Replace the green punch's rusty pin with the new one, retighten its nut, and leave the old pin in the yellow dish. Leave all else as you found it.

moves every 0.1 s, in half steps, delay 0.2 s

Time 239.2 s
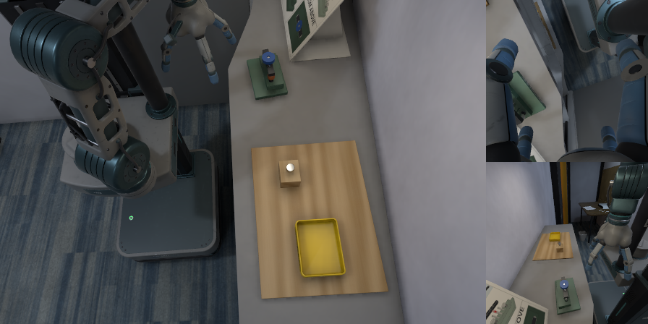C566 R465656398500600500456500590160t500407658i593500658m500593658r407500658e432585334

E664513
E668513
E666513
E658512
E644511
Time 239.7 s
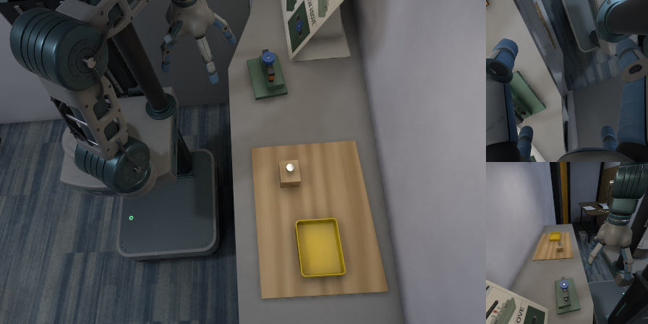C566 R465656398500600500456500590160t500407658i593500658m500593658r407500658e432585334

E624509
E599507
E571505
E541503
hold
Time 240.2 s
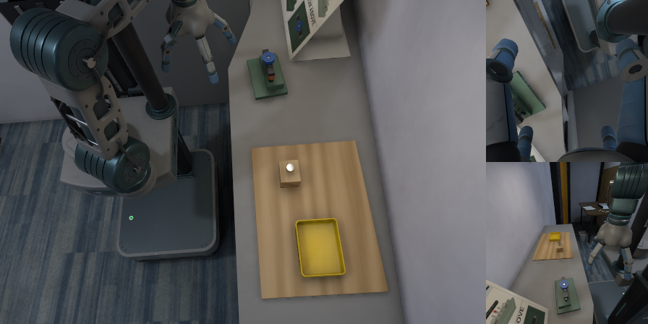C566 R465656398500600500456500590160t500407658i593500658m500593658r407500658e432585334

hold
hold
hold
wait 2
R502500500500506500500t500506500i494500500m500494500r506500500
R504500501500516500500t500512500i488500500m500488500r512500500
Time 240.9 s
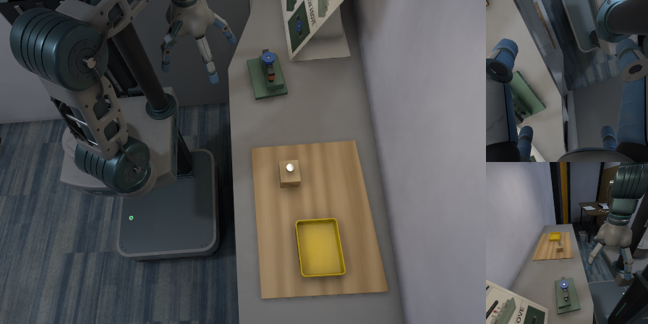C566 R465656398500600500456500590160t500407658i593500658m500593658r407500658e432585334

R511500504500532500500t500511500i489500500m500489500r511500500
R517502505500552500500t500511499i489500499m500489499r511500499
R524502506500576500500t500511500i489500500m500489500r511500500
R530504506500594500500t500511500i489500500m500489500r511500500
R533502510500602500500t500512500i488500500m500488500r511500500
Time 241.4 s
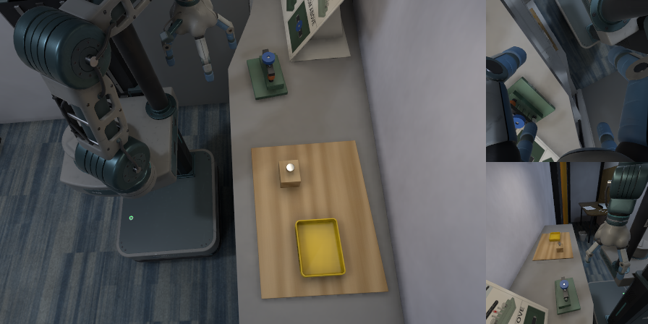C566 R468656398500600500484500599137t500422657i579500658m500579658r421500658e433585336

R534504510500604500500t500511500i489500500m500489500r511500500
R533504510500604498500t500512500i489500500m500489500r511500500
R533504510500604498500t500512500i489500500m500489500r511500500
R533502510500606500500t500512500i489500500m500489500r511500500
R534502510502606500500t500512500i488500500m500488500r512500500
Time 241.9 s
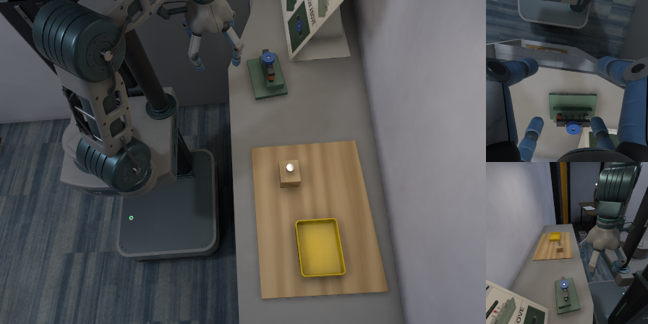C566 R476657400500600499563501577106t500439658i564500658m500564658r436500658e437587340

R534502508502606498500t500512500i488500500m500488500r512500500
R532502508500604498500t500512500i488500500m500488500r512500500
R533504510500604500500t500506500i487500500m500487500r513500500
R534504510502606500500t500505500i494500500m500494500r506500500
R534504510500606498500i494500500m500494500r506500500
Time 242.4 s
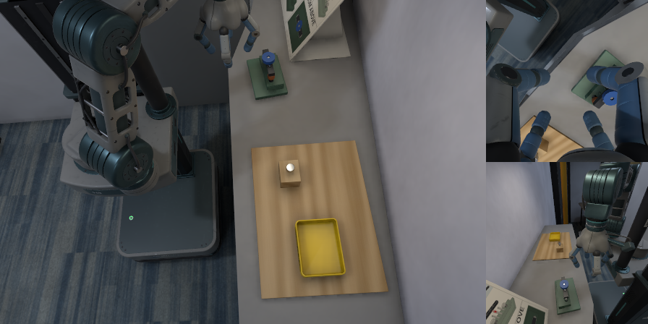C566 R484658403500600499600500492070t500458658i547500658m500547658r453500658e442589345

R533502510500606498500t500504499i495500499m500495499r505500499
R533504510500606500500t500508498i489500497m500489497r512500497
R532502508502604500500t500499500i499500500m500499500r501500500
R534502508500604498500t500497501
R533504510500606498500t500496501
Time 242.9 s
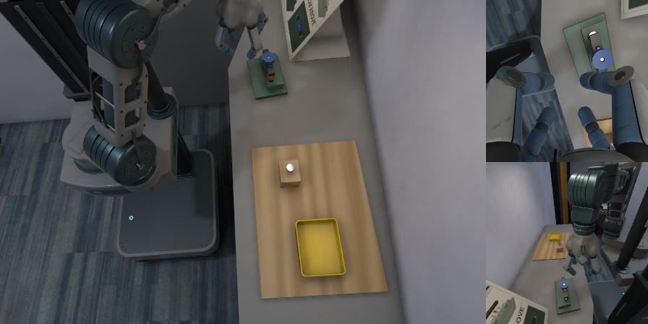C566 R494659406499600499550500413051t500466657i535500657m500535657r465500657e448591350

R533506512500606498500e520516519
R532506508500600498500
R522506506500574500500
R517502505502544500500
R511502502502528498500
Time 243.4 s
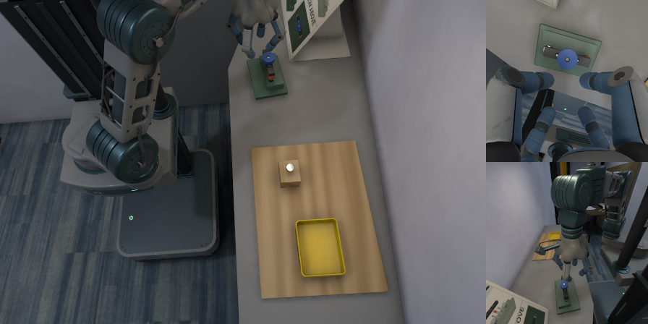C566 R502660408500600499458499409054t500463658i537500658m500537658r463500658e454594355

R506504501500526498500e505560505
R503504504500526500500
R502506500500526500500
R507504505500526500500
R511510506500536500500
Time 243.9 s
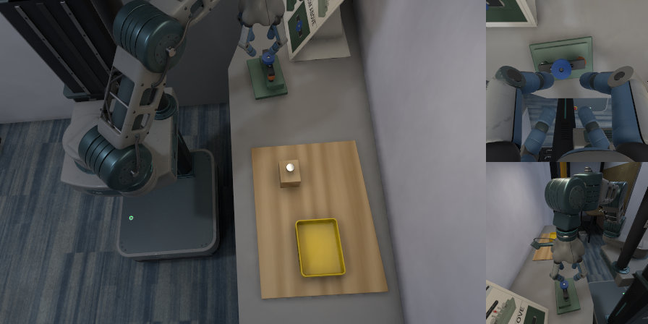C566 R505661408500600500431500427055t500463658i537500658m500537658r463500658e456604357

R515514503500546500500
R513518504500540500500
R507520503500526500500
R502514498500512498500
hold
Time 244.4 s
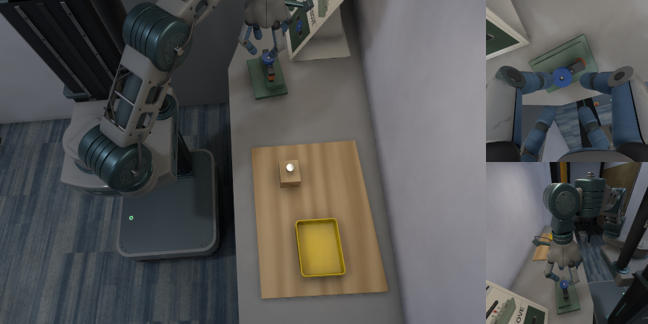C566 R508663410500600500411500454055t500463658i537500658m500537658r463500658e458608362

R500500502498500500500
hold
R500500500
hold
R500506502
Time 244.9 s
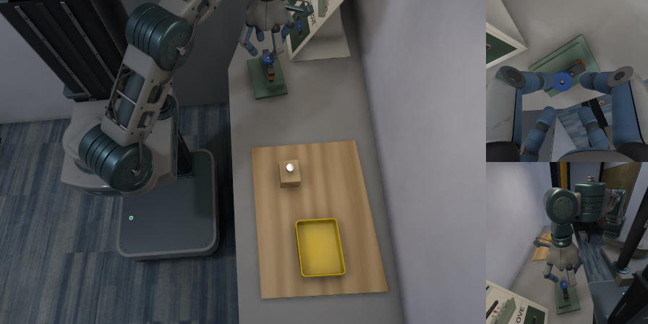C566 R509665410500600500409500459055t500463658i537500658m500537658r463500658e458609363

R506522509
R508538511
R505546507e504550522
R502544502
R500536500
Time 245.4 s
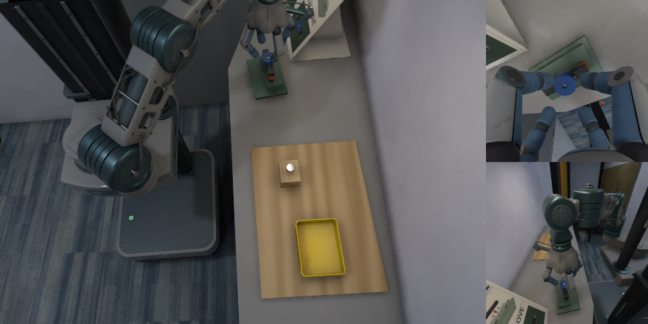C566 R510671411500600499409499459055t500463658i537500658m500537658r463500658e459615366

R500522500
R500508500
hold
hold
hold
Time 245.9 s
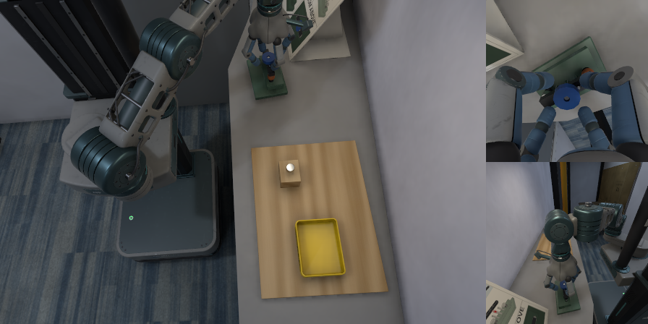C566 R510677411500600500409499459055t500463658i537500658m500537658r463500658e460620367

hold
Rt500505500i495500500m500495500r505500500
hold
Rt500505500i494500500m500494500r506500500
Rt500505500i494500500m500494500r506500500
Rt500505500i495500500m500495500r505500500
Rt500505500i494500500m500494500r506500500
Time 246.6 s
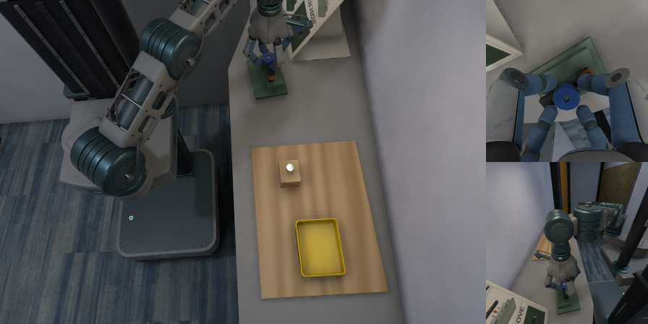C566 R510677411500600500409500459045t500468658i532500658m500532658r468500658e460620367

Rt500505500i494500500m500494500r506500500
Rt500505500i494500500m500494500r506500500
Rt500502499i497500498m500497498r504500498
Rt500506497i490500495m500490495r510500495
Rt500511495i483500492m500483492r517500492
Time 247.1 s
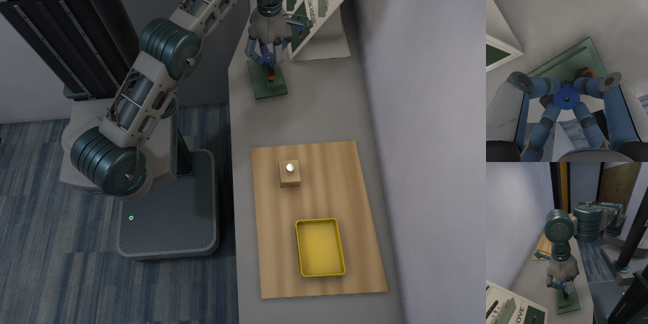C566 R510677411500600500409500459032t500474658i525500659m500526659r474500659e460620367

Rt500512494i481500491m500481491r519500491
R500498500500490500500e501500504
R500498500500468500500t500511495e503500504
R500498500500440500500
R500498500500414500500
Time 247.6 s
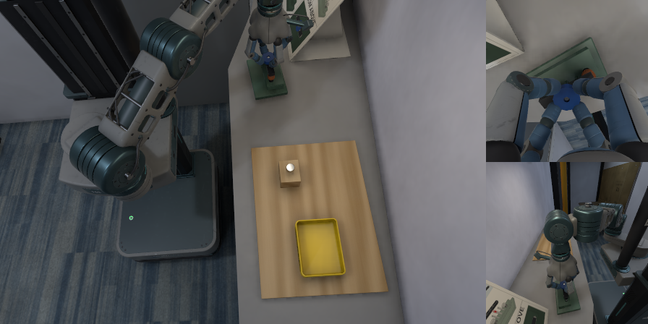C566 R510677411499600500411499454030t500475657i524500657m500524657r475500657e460621367

R500498500502398500500
R498498500502392500500
R498498500500392500500
R498498502500392500500
R498498500502392500500
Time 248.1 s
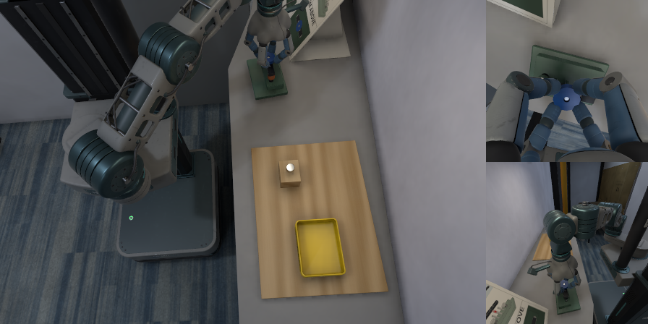C566 R510677411500600499484499401030t500475657i524500657m500524657r475500657e459620363

R498498502502392502500
R498498502500392502500
R498498502500392500500
R498498502500394500500
R498498500500394500500
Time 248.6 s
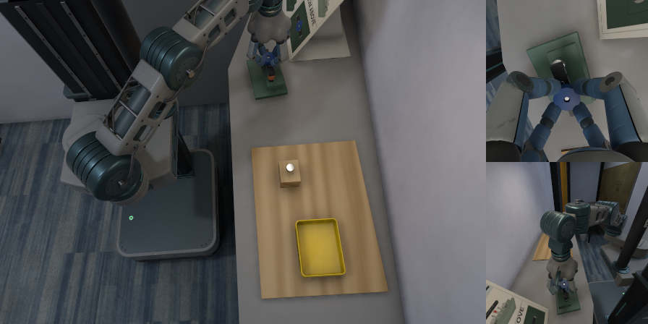C566 R510677412500600500567500426030t500475657i524500657m500524657r475500657e461620360

R498498500500394502500
R498498500502392502500
R498498500502392502500e486486503
R498498500500394500500e473436507
R498498500500390500500
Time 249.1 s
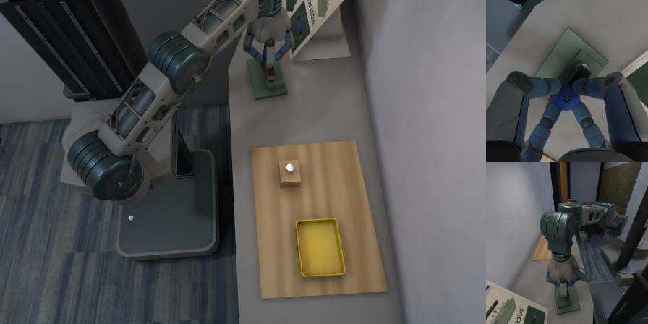C566 R510677412500600500599500514030t500475657i524500657m500524657r475500657e464621358

R498498500500388498500
R498498498500392500500
R498498500500392500500
R498498500498392500500
R498498498500392498500
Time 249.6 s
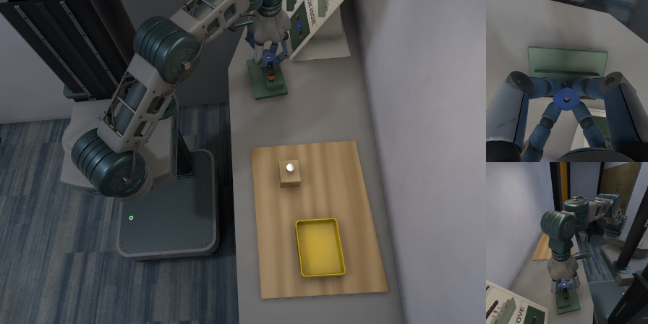C566 R510677412500600500543500590030t500475657i524500657m500524657r475500657e461613359

R498498498500394500500
R500498498500394500500
R500498500500392500500
R500498500500392500500
R500498500500394500500
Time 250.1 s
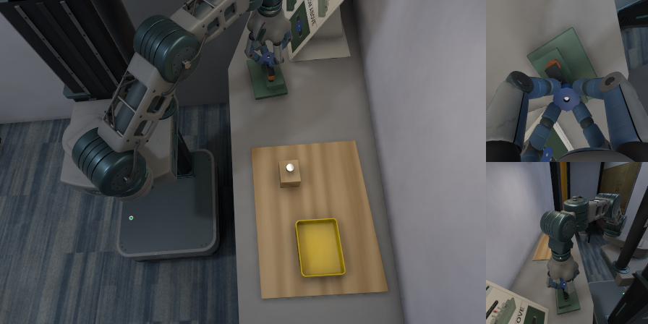C566 R510677411500600500448500586030t500475657i524500657m500524657r475500657e461612359

R500498500500394498500
R500498500500392498500
R500498500500392500500
R500498500500392500500
R500498500500392500500
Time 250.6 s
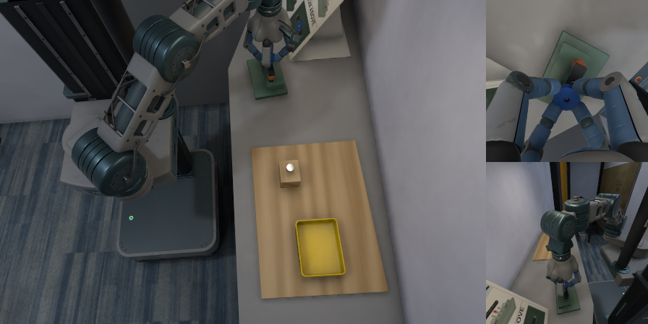C566 R510677411500600500400500505030t500475657i524500657m500524657r475500657e461612359

R500496502500406500500
R500498500500436500500
R500498500502460500500
R498498500502470498500
R498498500500474498500
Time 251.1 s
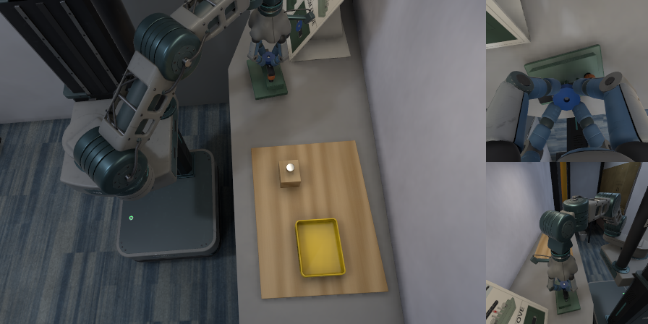C566 R510677411499600500426499433030t500475657i524500657m500524657r475500657e461612359

hold
Rt500509496i484500493m499484493r517500492
Rt500510496i482500492m499482492r519500491
hold
Rt500509497i485500493m500485493r516500493
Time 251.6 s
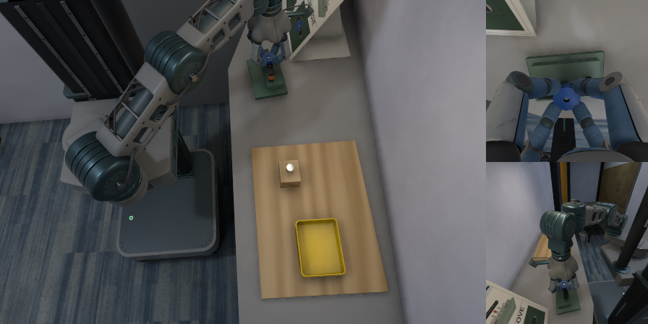C566 R510677411500600500436500423030t500475657i524500657m500524657r475500657e462621359

Rt500504498i493500497m500493497r507500497
R500498500500504500500t500499500i501500500m500501500r499500500
R500498500500516500500t500497500i503500500m500503500r497500500
R498498500500530500500t500495500i504500500m500504500r495500500e504494497
R498500500500558500500t500493500i507500500m500507500r493500500
R502500498500588500500t500495500i507500500r495500500e504496497
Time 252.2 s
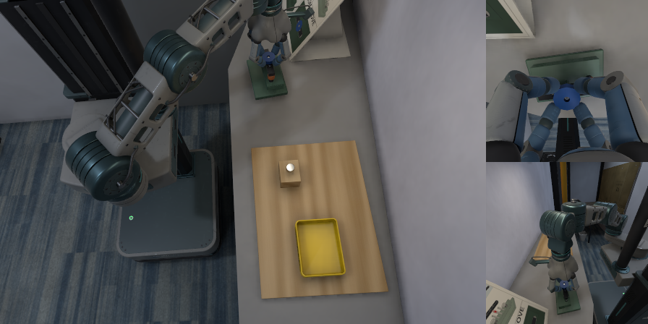C566 R510677412500600500430500428035t500473657i527500658m500527658r473500658e462621359

R500500500500604500500i504500500m500504500
R500500500500608500500
R498500500500610500500e496500503
R498498500500608500500
R502500498500608500500
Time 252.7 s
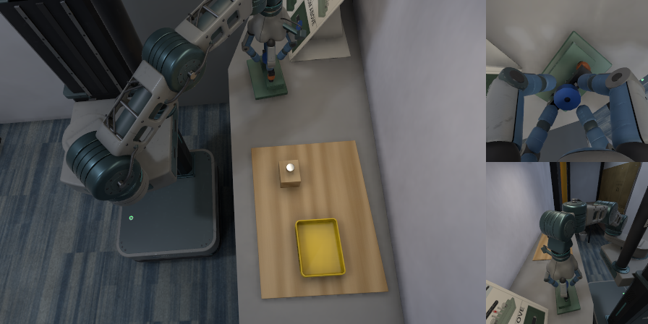C566 R510677412500600500400500504047t500467657i533500658m500533658r467500658e462620359

R498500500500608500500e493486504
R498498502500608500500
R500500500500608500500
R500502500500608500500
R500500498500608500500
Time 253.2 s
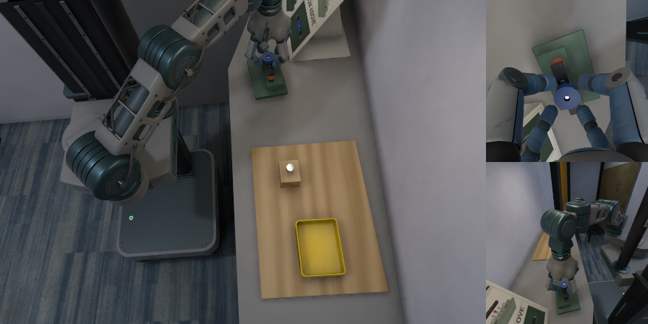C566 R510676412500600500449500586047t500467657i533500658m500533658r467500658e461618360

R500500500500608500500e503486493
R500500500498606500500
R500498498500608500500e506480491
R498498502500608500500e502490491
R498498500500608500500
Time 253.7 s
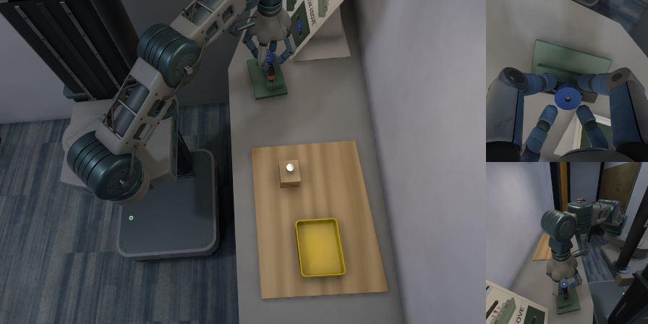C566 R510677411500600499544501590047t500467657i533500658m500533658r467500658e460618361

R500500500500608500500
R500500500500608500500
R500500498502608500500
R500500498500608500500
R500500500500608500500
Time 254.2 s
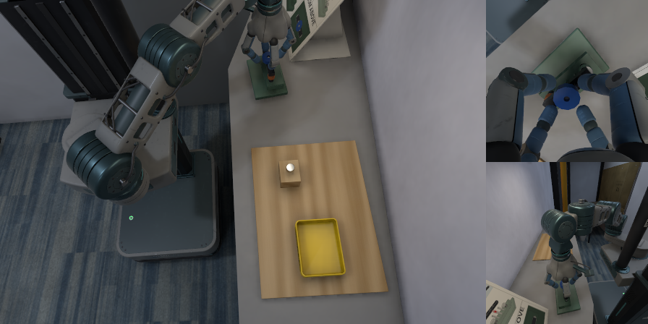C566 R510676412500600500599500512047t500467657i533500658m500533658r467500658e460619362

R500500502500608498500
R498502500498606498500
R498500500498606500500e503494516
R500500500500606500500
R500500498500608500500
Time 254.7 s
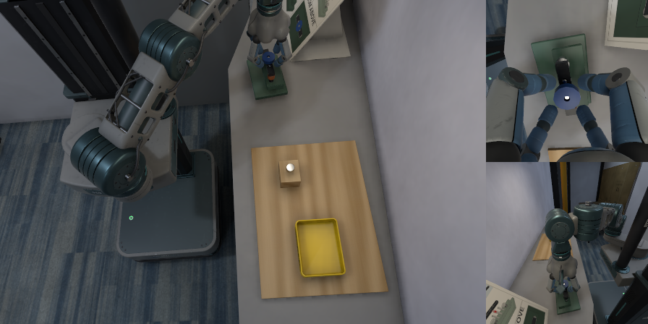C566 R510677412500600500565500424047t500467657i533500658m500533658r467500658e459621366

R500498500498608500500
R498502502498608500500
R500502500498606500500
R500500498498606500500e507496513
R500500500498606500500e503496504
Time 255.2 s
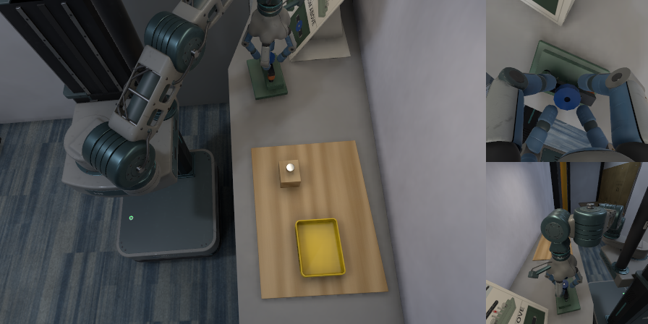C566 R510677411500600501462501408047t500467657i533500658m500533658r467500658e462621373

R500500500498592498500e498498498
R498500500500572498500
R498500500500544500500
hold
R500500500
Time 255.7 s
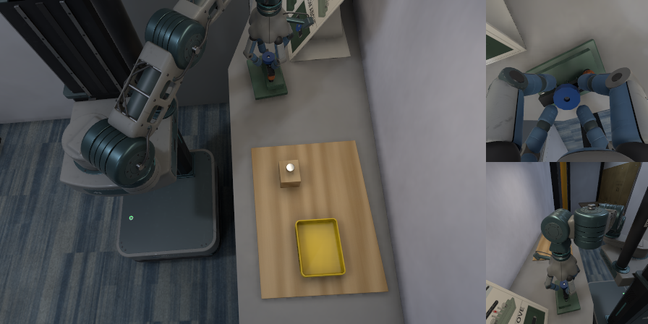C566 R510677411500600500411500455047t500467657i533500658m500533658r467500658e462620373

R500500498500500500500
hold
hold
Rt500504500i495500500m500495500r505500500
hold
Rt500504500i495500500m500495500r505500500
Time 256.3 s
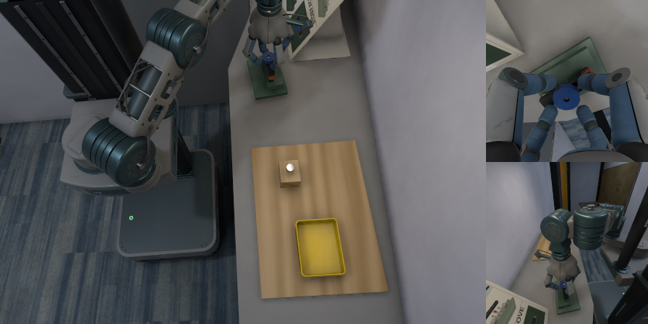C566 R510677411500600500409500458047t500467657i533500658m500533658r467500658e462620374

Rt500504500i494500500m500495500r505500500
Rt500504500i495500500m500495500r505500500
Rt500504500i495500500m500495500r501500500
Rt500501500i497500499m500497499r503500499
R500500500t500505497i490500495m500490495r511500495
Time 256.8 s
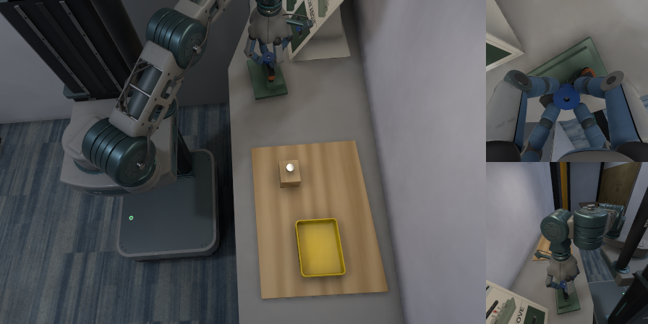C566 R510677411500600500409500458034t500473657i526500658m500526658r473500658e462620374

Rt500508496i486500493m500486493r515500493
Rm500487494
R500498500500492500500
R500498500500470500500r513500495
R500498500500442500500
R500498500500416500500m500487494r514500494
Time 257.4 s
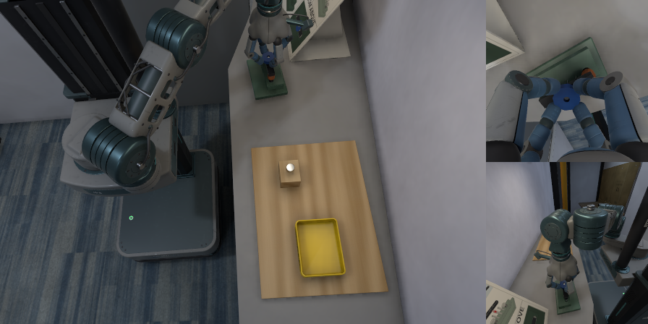C566 R510677411500600500411500454031t500474656i525500657m500525657r474500657e462620374

R500498502500400500500t500508497i485500493m500485493r516500493
R500498502502394500500t500509496i483500492m500483492r518500492
R500498502502392500500t500510496i482500492m500482492
R500498500502392500500r518500492
R500498500502394500500
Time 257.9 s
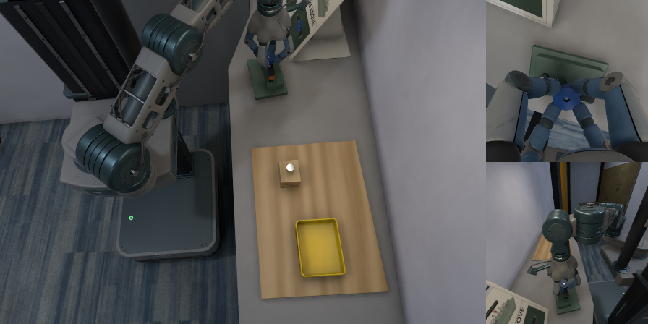C566 R510677411500600499474499404031t500475656i525500657m500525657r475500657e460620369

R498498502502394500500
R498498502500394500500
R498498500500394502500
R500498500500394502500
R498498500502392502500
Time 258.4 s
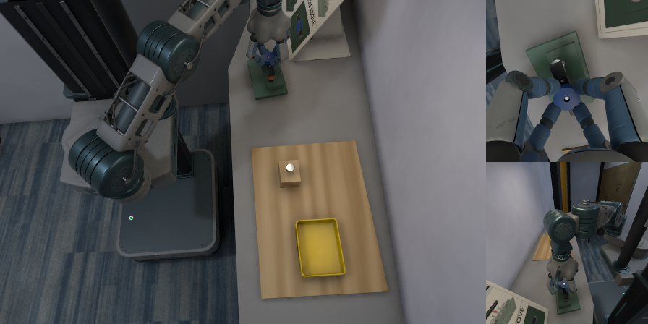C566 R510677412500600499566499425031t500475656i524500657m500525657r475500657e459619364

R498498500502392502500e505510493
R498496500500394500500
R498498500500394500500e500502498
R498498500500394500500
R500498500500394500500e499508504
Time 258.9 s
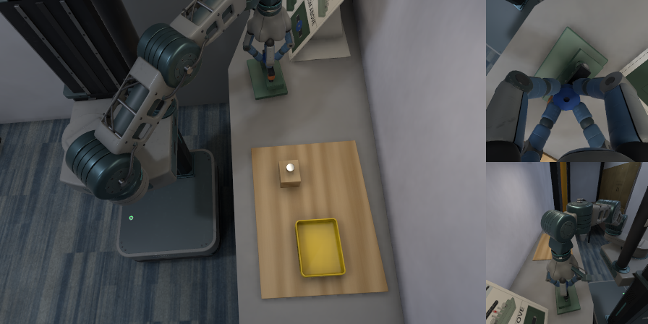C566 R510677412500600500599500513031t500475656i524500657m500525657r475500657e460618360

R500498500500394500500
R500498500500392500500e502506502
R500498500498392500500e499500506
R500498500498394500500
R500498498500394500500e499494496
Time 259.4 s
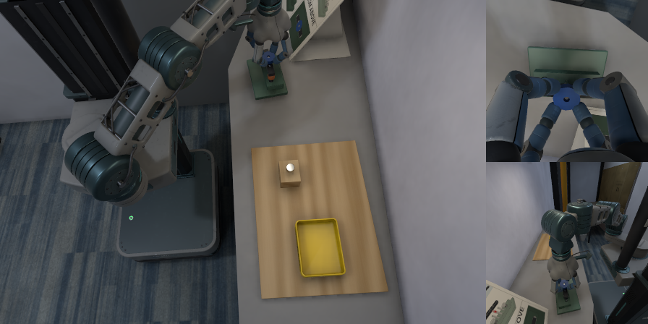C566 R510677412500600500544500590031t500475656i524500657m500524657r475500657e460620360

R500498498500392500500e498506500
R500498498500392500500
R500498500500394500500e500494500
R500498500500394500500
R500498500500392500500e502496498
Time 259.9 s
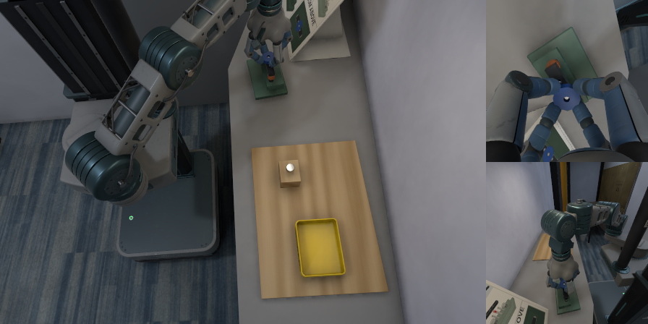C566 R510677412500600500450500587031t500475656i525500657m500525657r475500657e460620360

R500498500500392500500
R500498500500392500500
R502498500500392500500
R500498502502392500500
R500498502502394500500e503488495
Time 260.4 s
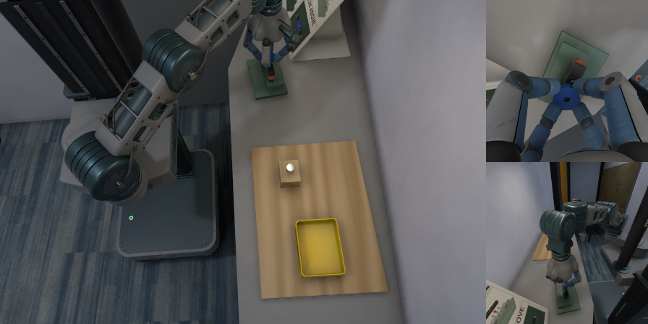C566 R510677411500600499400500506031t500475656i525500657m500525657r475500657e462620359

R500498502500400500500
R500498502500416500500
R500498502500440500500e520496500
R500498500502472500500
hold
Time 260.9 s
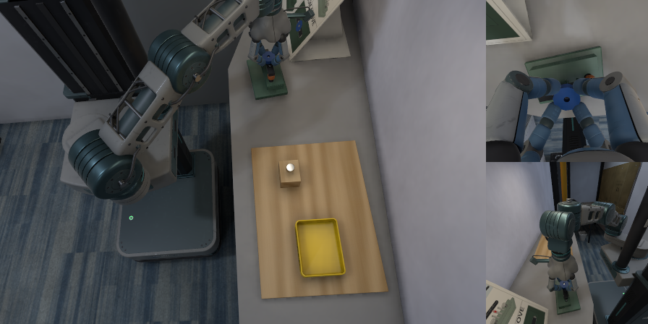C566 R510676411500600499431499428031t500475656i525500657m500525657r475500657e465621358

hold
hold
hold
R500498502500502500500t500506498i489500495m500489495r511500495
R500498500500506500500t500501499i498500499m500498499r502500499
R500498500500518500500t500498500i502500500m500502500r498500500
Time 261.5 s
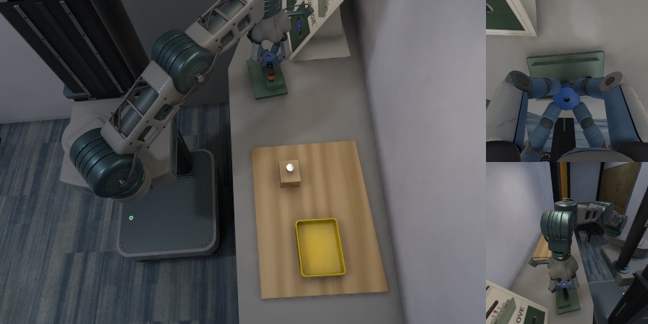C566 R510676411500600500436500423031t500475656i524500657m500525657r475500657e466620358

R500498500500536500500t500496500i504500500m500504500r496500500
R500498500500566500500t500494500i507500500m500507500r494500500
R498500500500594500500
R498500500500606500500t500497501
R498500500500608500500
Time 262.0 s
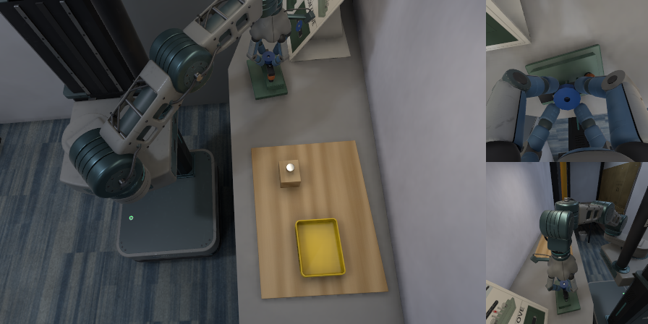C566 R510676412500600500418500443040t500470657i529500657m500529657r471500657e465620358

R500498500500608498500
R500498500498608498500e496514503
R498498500500606500500
R502500500500608500500e502502502
R500500500500608500500e504504501
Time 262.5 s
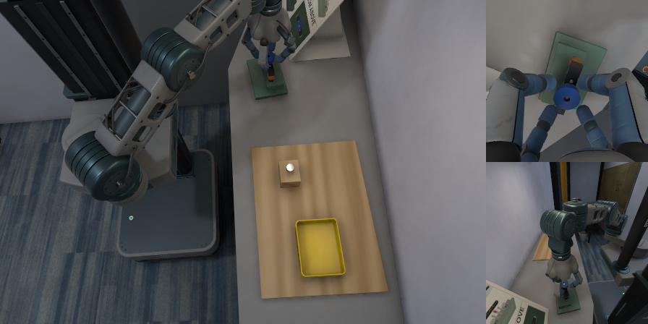C566 R510676412500600500411500546047t500467657i533500658m500533658r467500658e462619359

R500500500500608500500
R500500500500608500500
R498500498500608500500
R498500500500608500500
R500500500500608500500
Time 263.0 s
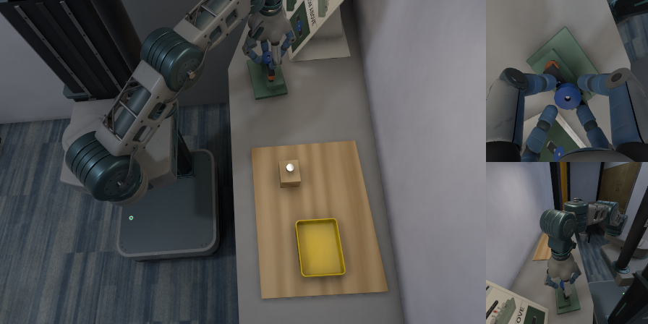C566 R510676411500600500491500600047t500467657i533500658m500533658r467500658e460619360

R500500500500606500500
R500500500498606500500e503492495
R500500500498606500500
R500500498500608500500e506482487
R498500502500608500500e507484484
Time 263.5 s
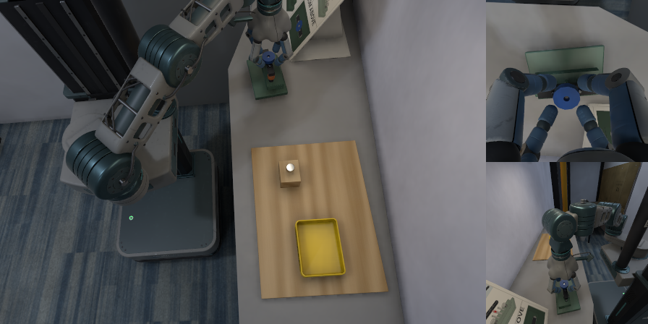C566 R510676412500600500571500570047t500467657i533500658m500533658r467500658e460620362

R500498498502608500500
R500500498502608500500
R500500500500608500500
R500498500500608500500
R500500502500608500500
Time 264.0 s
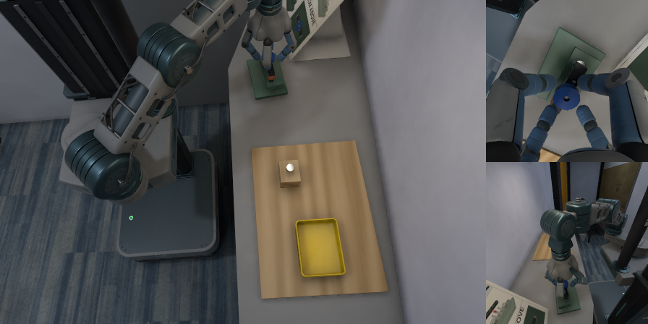C566 R510676411500600500598500479047t500467657i533500658m500533658r467500658e460618360

R498500500500608500500
R500500500500608498500
R500500500498606498500
R500500498498606500500
R498500500500606500500
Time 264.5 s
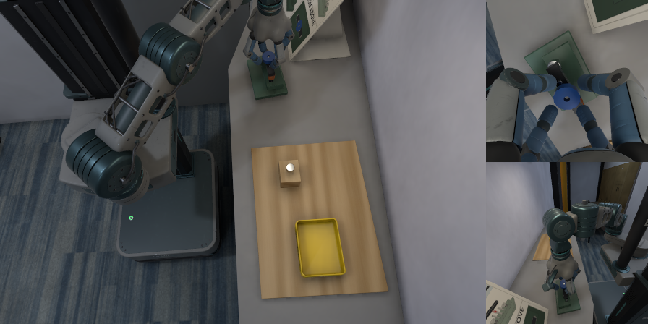C566 R510676412500600500535501406047t500467657i533500658m500533658r467500658e459621364

R498500500500608498500
R500500500498608498500
R500500500498604500500
R500500500498588500500e507498515
R498500500498566500500
